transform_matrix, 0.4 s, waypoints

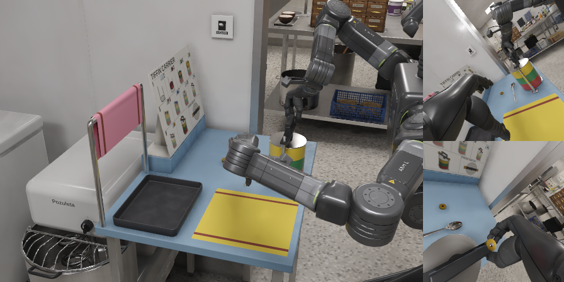R 377 -111 1016, 0 0 -100, 58 -81 0, 19, tips 14 27 125, 24 62 126, 6 62 125, -10 42 56, -22 41 51. L 449 249 1029, 9 -49 -86, -15 85 -50, 96, tips 15 12 123, 21 -106 124, 4 -106 125, -13 -107 122, -28 -104 102. Base. Camera 234 1314 1642, 26 -85 -45, -96 -29 0
right matrix: 0.815 0.580 0.004 0.377 0.580 -0.815 0.001 -0.111 0.004 0.002 -1.000 1.016; gripper: 0.019; thumb: 0.014 0.027 0.125; index: 0.024 0.062 0.126; middle: 0.006 0.062 0.125; ring: -0.010 0.042 0.056; little: -0.022 0.041 0.051
left matrix: -0.984 -0.151 0.090 0.449 -0.175 0.851 -0.494 0.249 -0.002 -0.502 -0.865 1.029; gripper: 0.096; thumb: 0.015 0.012 0.123; index: 0.021 -0.106 0.124; middle: 0.004 -0.106 0.125; ring: -0.013 -0.107 0.122; little: -0.028 -0.104 0.102
base: 0.000 0.000 0.000

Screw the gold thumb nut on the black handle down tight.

right matrix: 0.815 0.579 0.002 0.378 0.579 -0.815 0.002 -0.111 0.003 0.000 -1.000 1.016; gripper: 0.021; thumb: 0.014 0.026 0.124; index: 0.025 0.063 0.126; middle: 0.006 0.063 0.125; little: -0.021 0.041 0.051
left matrix: -0.984 -0.154 0.088 0.449 -0.178 0.852 -0.493 0.249 0.001 -0.500 -0.866 1.029
base: 0.000 -0.001 0.000
